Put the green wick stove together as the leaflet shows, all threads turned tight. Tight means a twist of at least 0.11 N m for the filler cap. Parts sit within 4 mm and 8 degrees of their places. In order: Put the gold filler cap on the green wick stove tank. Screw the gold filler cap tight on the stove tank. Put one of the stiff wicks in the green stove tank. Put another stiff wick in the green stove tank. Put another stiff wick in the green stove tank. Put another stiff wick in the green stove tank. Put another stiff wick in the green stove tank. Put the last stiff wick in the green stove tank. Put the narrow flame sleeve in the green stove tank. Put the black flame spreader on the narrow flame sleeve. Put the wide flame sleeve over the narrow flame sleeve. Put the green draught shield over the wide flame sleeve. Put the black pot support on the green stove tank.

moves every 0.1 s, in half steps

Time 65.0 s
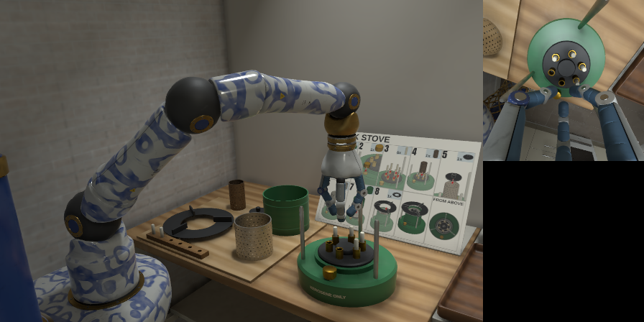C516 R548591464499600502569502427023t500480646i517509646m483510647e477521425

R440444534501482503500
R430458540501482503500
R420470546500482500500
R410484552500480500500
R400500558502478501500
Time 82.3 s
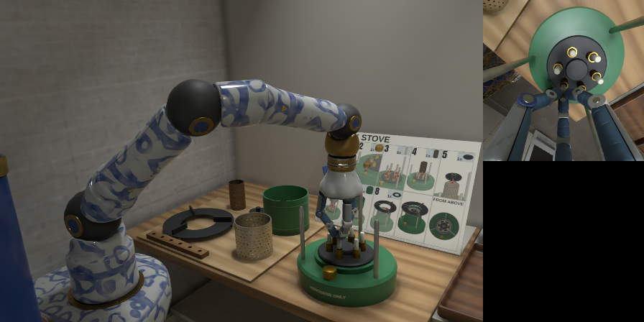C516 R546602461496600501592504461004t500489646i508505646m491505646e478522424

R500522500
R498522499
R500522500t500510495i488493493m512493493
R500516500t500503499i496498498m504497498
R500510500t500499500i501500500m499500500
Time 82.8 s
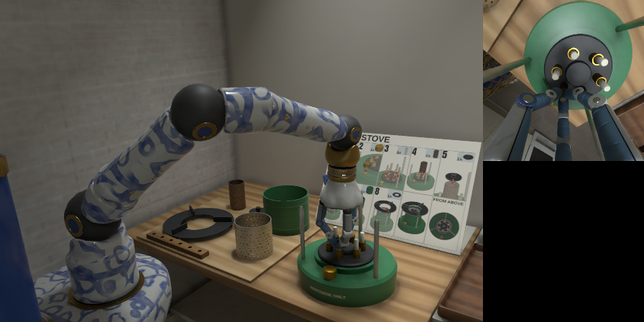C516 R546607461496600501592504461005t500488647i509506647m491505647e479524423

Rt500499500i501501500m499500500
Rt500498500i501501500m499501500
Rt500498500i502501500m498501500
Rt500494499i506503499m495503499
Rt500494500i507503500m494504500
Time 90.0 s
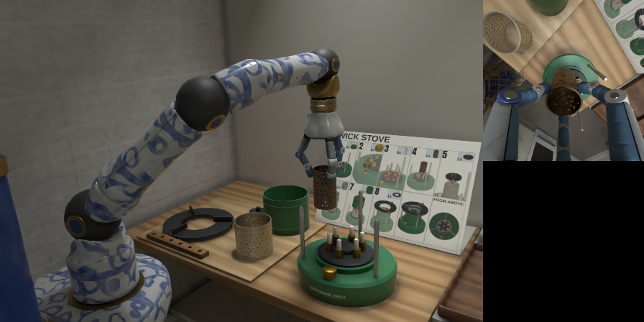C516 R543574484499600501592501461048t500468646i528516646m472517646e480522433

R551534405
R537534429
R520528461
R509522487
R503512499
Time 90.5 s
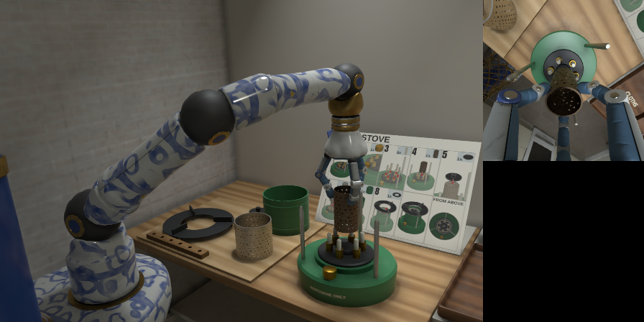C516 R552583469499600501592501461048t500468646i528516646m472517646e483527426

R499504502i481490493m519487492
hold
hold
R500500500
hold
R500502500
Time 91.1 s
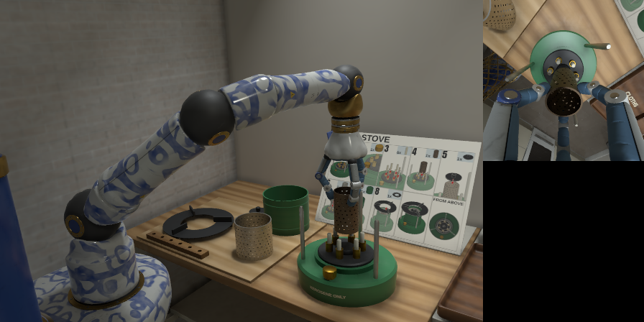C516 R552583469499600501592501461048t500468646i528517646m471516646e483527426

R497516501
R497532501
R500536500
R500532500499500502500
R500526500
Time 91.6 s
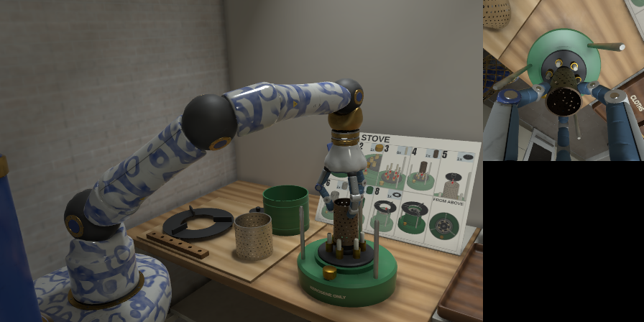C516 R552591469499600500592501461048t500468646i528517646m471516646e484529424

R499522502
R498522499
R500524500t500512496i486492495m515490494
R500518500t500504499i495497499m505496499
R499512502t500499500i501500500m499500500
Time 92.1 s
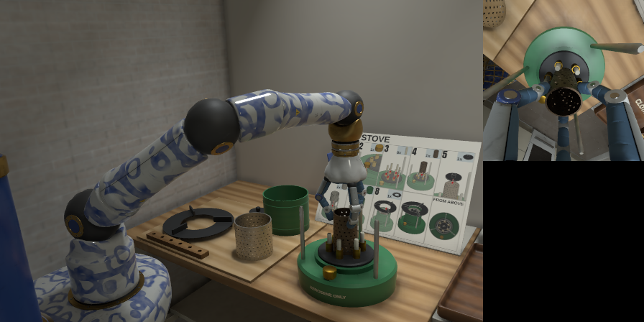C516 R551596469499600500592501461050t500467647i528517647m471517647e484530423

Rt500499500i501501500m499501500
Rt500499500i501501500m499501500
Rt500498500i502501500m499501500
Rt500494500i505503500m496503500
Rt500491500i508504500m492504500
R500486500m494503500
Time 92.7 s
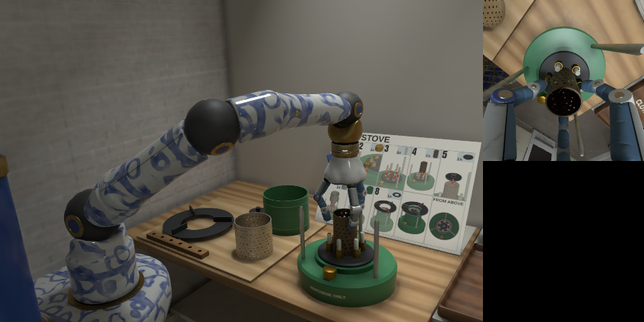C516 R551597469499600500592501461066t500459647i535521647m464520647e485531423

R500466500
R494458511
R485462528t500501500i500499500m501500500
R471468560t500507500i495496500m506497500
R458470589t500512500i490494500m511494500
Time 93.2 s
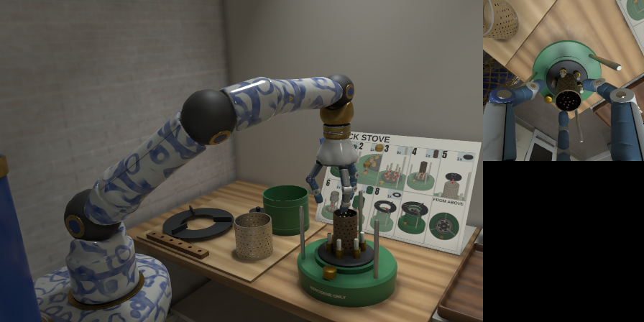C516 R547587477499600500592501461063t500461647i535520647m466520647e483527427

R449476611t500512500i490494500m511494500
R445486620t500513500i489494500m511494500
R441496623t500508500i490494500m510494500
R441502623t500504498i495497498m505497498
R441508623t500503500i498499500m502499500
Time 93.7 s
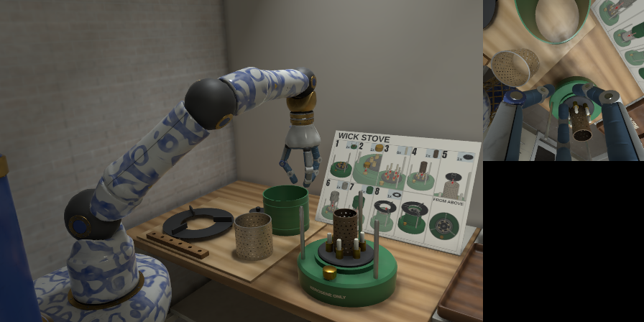C516 R532585509499600499592501461032t500476646i521512646m480512646e483523442

R442510621t500501500i499499500m502499500
R442512621t500505499i494497498m507496498
R442512621t500501500i498499500m501499500
R445512620t500502499i498499499m502499499
R446514618503500499500t500505498i494497498m506496497
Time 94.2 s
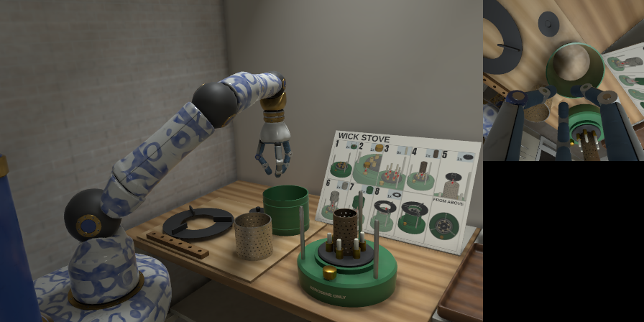C516 R516588541498600499592501461025t500479646i518510645m483510645e483527465

R448516608t500501500i499500500m501499500
R454524593t500503500i496498499m504498499
R462536577t500496502i504502502m495503502
R469552565
R475570552t500497501
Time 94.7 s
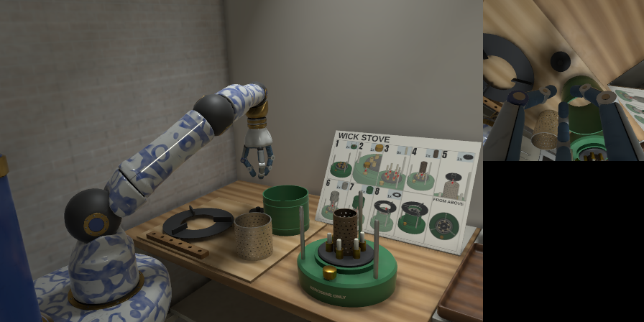C516 R506596561499600500592501461024t500479646i518510646m483510646e481535484

R482584540
R489588526
R493586514
R497566505
R498542499
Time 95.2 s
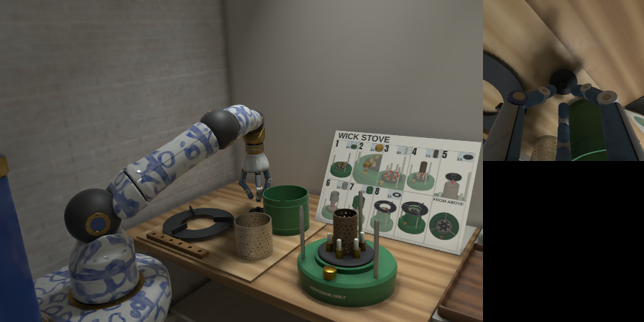C516 R503619568499600500592501461027t500478647i519511646m481511646e483545490

R499522497
R501508498
hold
hold
hold
hold
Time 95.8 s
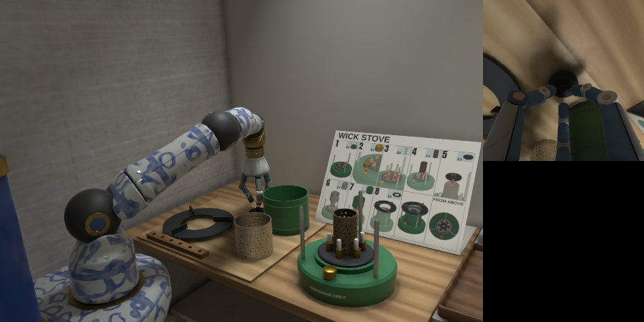C516 R503621567499600500592501461027t500478647i519511646m481511646e483546489

R499516502
R499532502499498497500t500503500i498499500m501499500
R499534502t500505500i496498500m503498500
R500526500500500500500t500505500
R500516500t500505500i496498500m503498500
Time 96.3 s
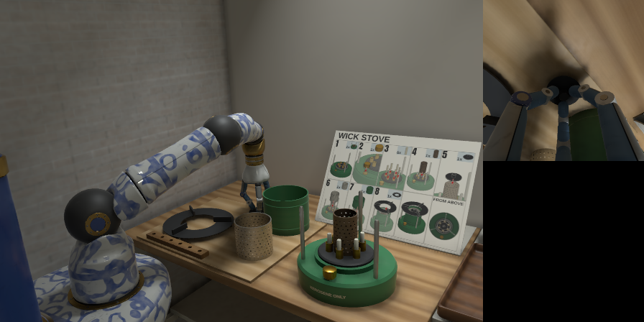C516 R503628568500600500592500461019t500483647i516509646m484509646e484549490

Rt500505500i496498500m503498500
Rt500505500i496498500m503498500
Rt500505500i496497500m504498500
Rt500501500i500499500m504498500
Rt500504498i495497497m504498498
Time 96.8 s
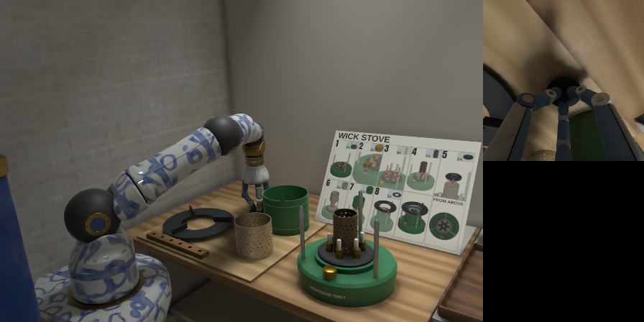C516 R503628568500600500592500461012t500487647i513508647m487507647e484549490

R501496498t500508495i490494494m509495494
R500474500t500511494i486492492m513493492
R500444500
R501416498m512493493
R503400495
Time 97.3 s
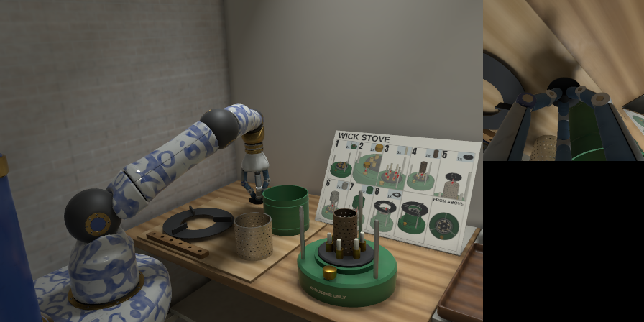C516 R503615568500600500592500461010t500489646i512507646m487507646e483545489

R507402486
R513412475
R520424461
R526434446
R531444431
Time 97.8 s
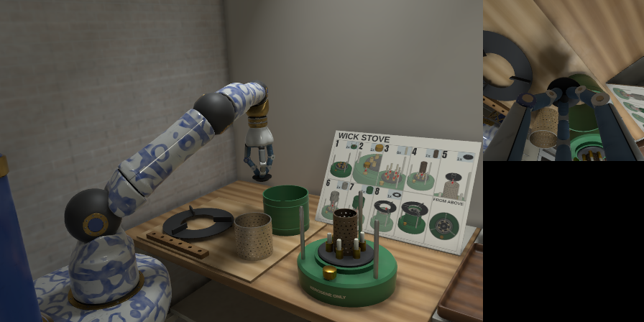C516 R508594558500600501592500461010t500489646i512507646m487507646e481534482

R540450415
R546458402e504460423
R552466392
R555472385
R557476381
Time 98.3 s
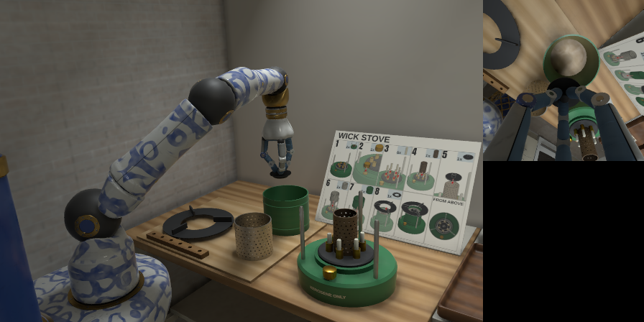C516 R521584530500600501592500461010t500489646i512507646m487507646e482525461

R556476383
R556478383
R555478385
R556478383
R557480381
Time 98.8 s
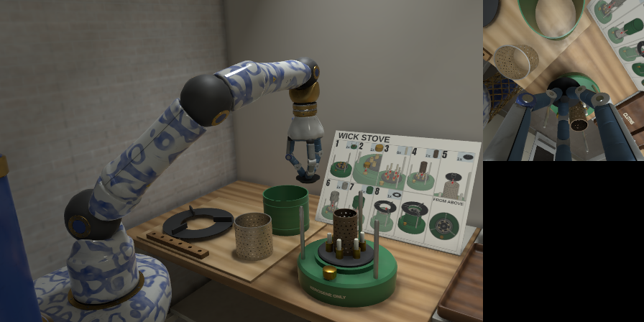C516 R537578499500600501592501462010t500489646i512507646m487507646e481521441

R554486382i487494492
R555498385
R553510388
R544520406
R532526429
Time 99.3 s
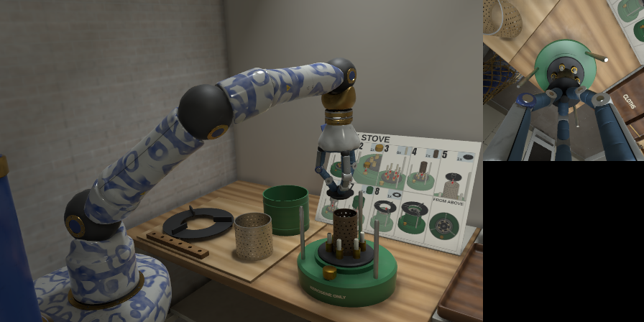C516 R550580472499600501592501462010t500489646i512507646m487507646e482525428

R518526462
R506522488
R501512498
R500504500
hold
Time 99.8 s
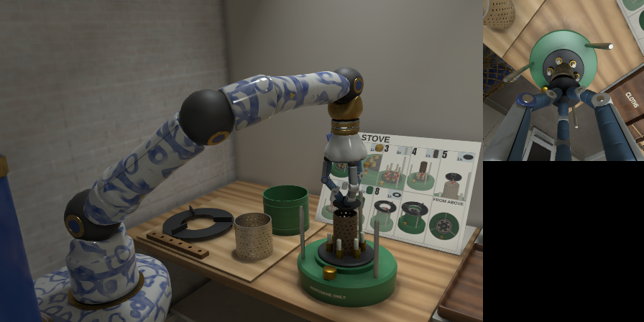C516 R552584468499600501592501462010t500489646i512507646m487507646e483527426

hold
hold
R496508503
R495516504499500502500
R496518503500500504500
R499516502
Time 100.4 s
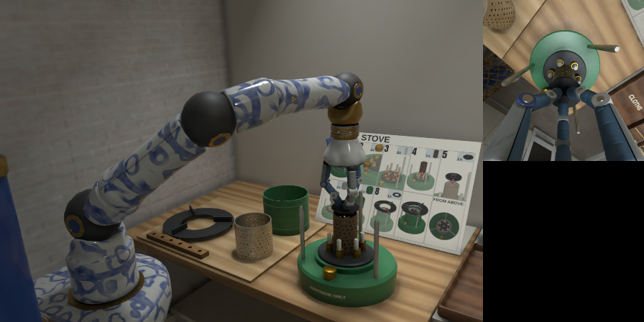C516 R551587469498600500592502461010t500489646i512507646m487507646e483528426

R500514500
R498512499t500507496i490495495m509495495
Rt500502499i497498499m503498499
R500500500t500499500i501500500m499500500
Rt500499500i501501500m499501500
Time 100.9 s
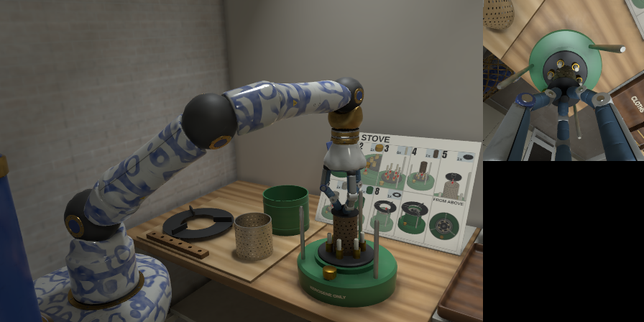C516 R551589469498600500592502461013t500487646i513508646m486508646e484528425

Rt500498500i501501500m499501500
Rt500498500i502501500m498501500
Rt500493500i505503500m495503500
Rt500493500i505503500m495503500
R497492501t500494500i503502500m497502500
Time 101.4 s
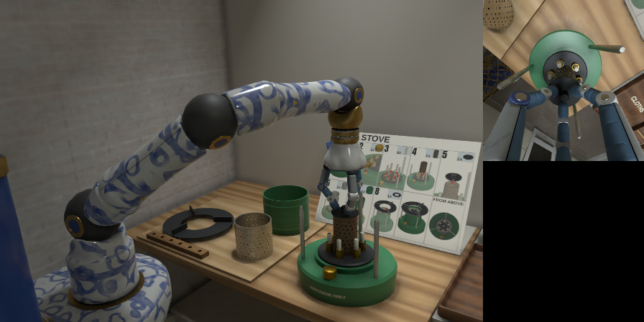C516 R551589469498600500592502461023t500481646i517510646m482510646e484528425

R496478503i502501500
R479466514
R455458531
R430458547t500494500i505503500m495503500
R415462560t500488500i510505500m490506500
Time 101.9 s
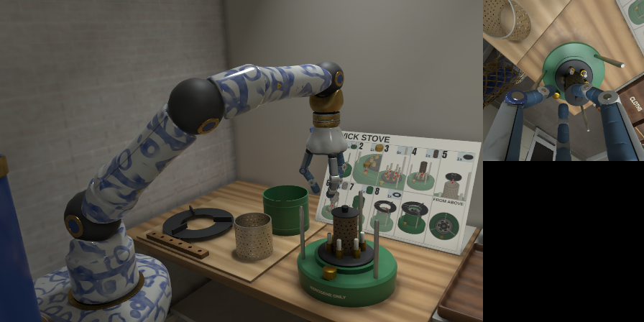C516 R542581475498600500592502461030t500477646i520512646m480511646e478522426

R409478563t500484500i514508500m486508500
R410500561t500483500i516509500m485509500
R410524561502500501500t500483500i516509500m484509500
R409548563t500483500i516509500m484509500
R408564565t500483500i516509500m484509500
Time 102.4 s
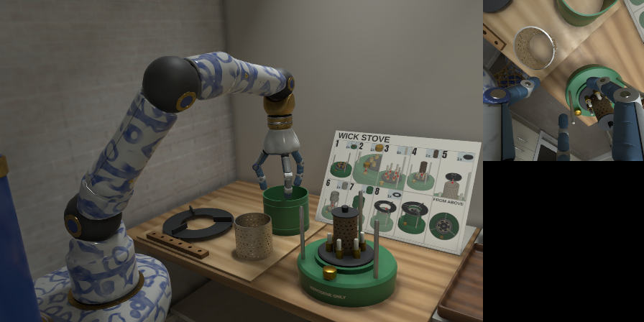C516 R516585492499600500592501461087t500448647i544525647m455525647e469512428

R409572563502500501500t500484500i514508500m486508500
R416572558t500490500m491506500
R431562546i505503500
R455546531503500499500
R479532514
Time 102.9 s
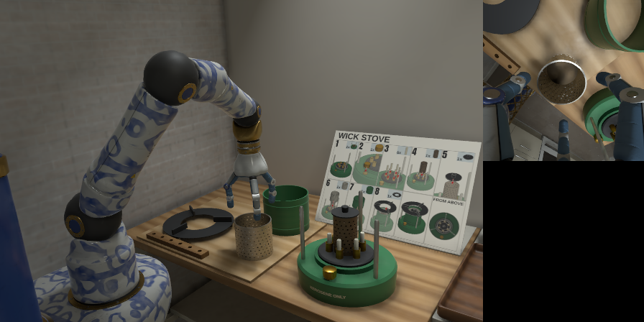C516 R498601504500600500592500461113t500435647i556532647m444532647e468510434

R494518503
R499510502
hold
hold
hold
R501524498497500501500
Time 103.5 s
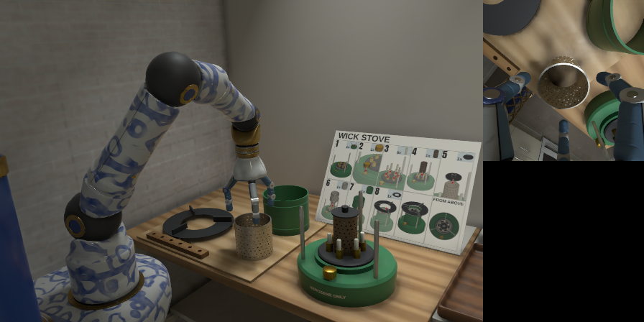C516 R498603504499600501592501461113t500435647i556532647m444532647e468510434

R501548498t500504500i498499500m502499500
R500554500t500506500i496498500m504498500
R498542499
R500524500i496498500m504497500
R500508500i496498500m504497500
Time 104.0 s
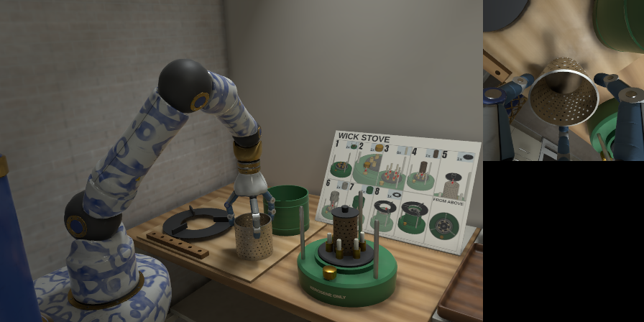C516 R498614504499600499592501461103t500441647i552530647m448530647e473514437

Rt500501500i496498500m504497500
Rt500502500i496498500m504498500
Rt500503500i496498500m504498500
Rt500504500i501500500m500501500
Rt500503500i495497500m505497500
Rt500510500i485491499m515491499
Rt500517499i476486497m524485497
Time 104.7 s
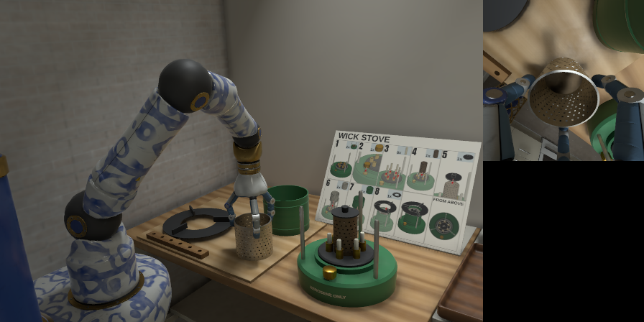C516 R498614504499600500592501461095t500443647i548527647m452527647e473514437

R500496500t500519498i475486496m525486496
R505478496
R511454492
R523422485
R533394479
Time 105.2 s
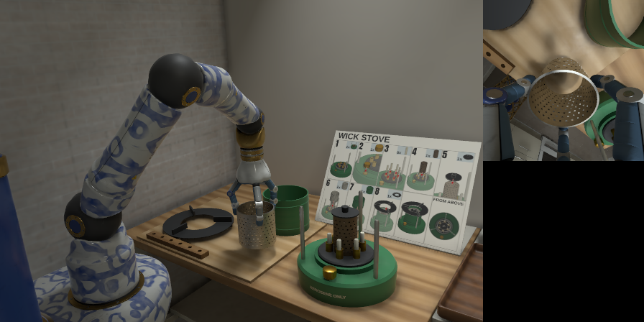C516 R502602502499600500592501461094t500444646i548527647m453527647e470511434

R541382474e473482475
R542382470e479488480
R552390464
R562400458
R573414450i475488496
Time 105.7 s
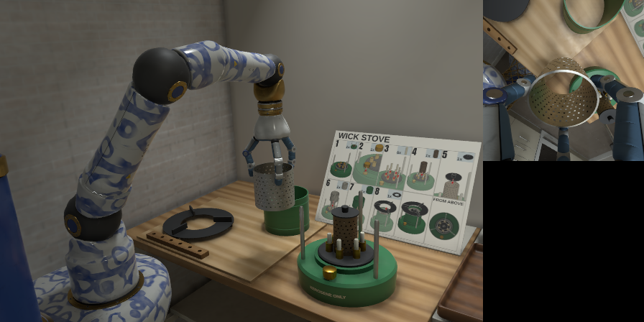C516 R515573493499600500592501461094t500444646i548527647m453527647e464508429

R584424442
R594438436
R598450432
R592468435
R580488445
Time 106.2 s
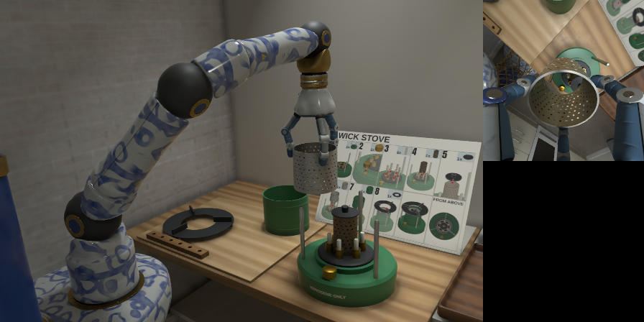C516 R538560477498600501592502462094t500445646i547527647m452527647e474515430

R568510456
R558532462
R542556470
R532572478
R520578488
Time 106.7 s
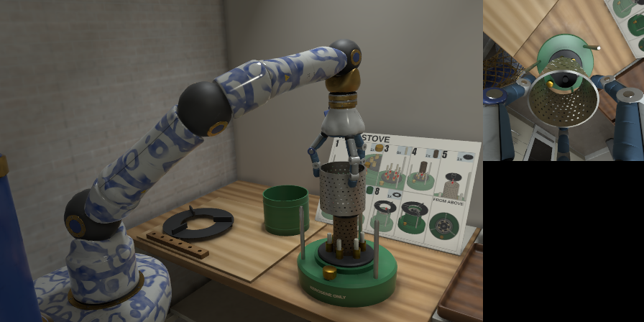C516 R551572469499600500592501461094t500445646i547527647m452527647e481524430

R510576494
R504558497
R501534498
R498514499t500517499i475489496m525486496
hold
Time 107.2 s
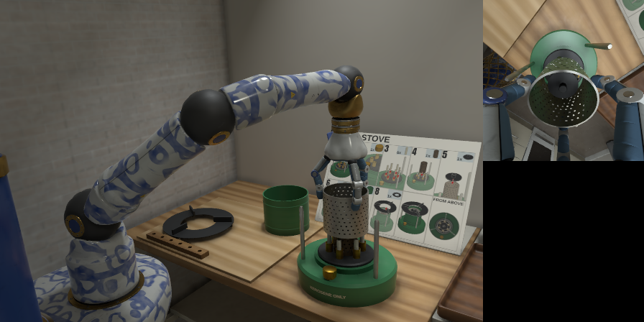C516 R552583469499600500592501461094t500445646i547527647m452527647e483527426

hold
hold
R501516503
R501534503
R502538501
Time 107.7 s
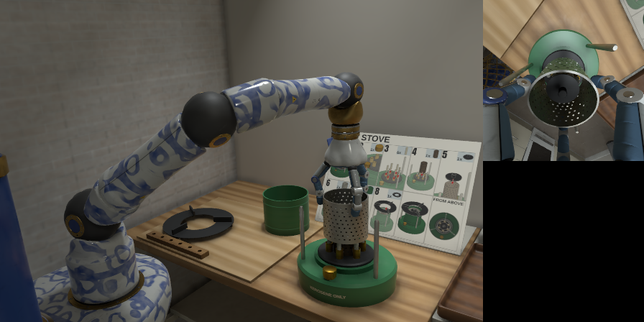C516 R552588469499600500592501461094t500444647i547527647m452527647e483528425

R500532500
R498526499
R497522501
R499520502
R500522500t500513499i481492498m519490498
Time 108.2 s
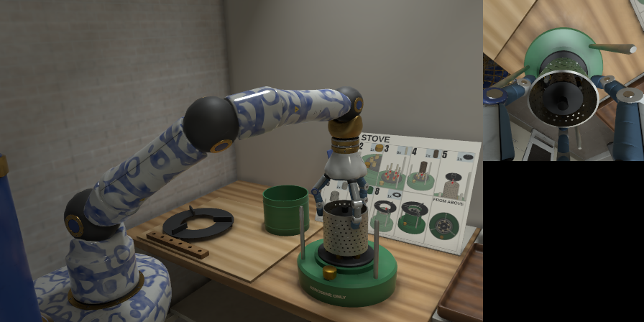C516 R552595469499600500592501461094t500444647i547527647m452527647e484530424

R500520500t500504500i493497500m506496500
R500512500t500499500i501500500m499500500
R500504500t500499500i501500500m499501500
Rt500499500i502501500m499501500
Rt500498500i502501500m499501500
Rt500495500i505503500m496503500
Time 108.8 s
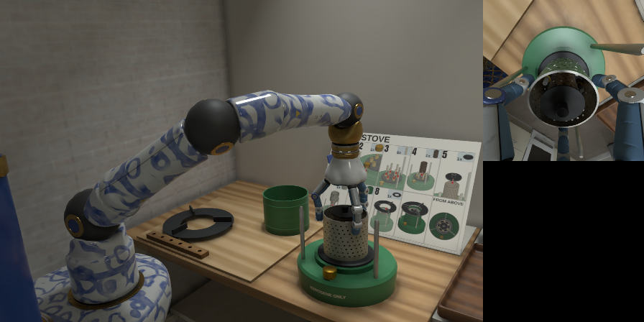C516 R552597469499600500592501461100t500441647i550529647m449529647e485531423

Rt500493500i507504500m494504500
R500486500i505503500m495503500
R500460500
R497440505
R494436515
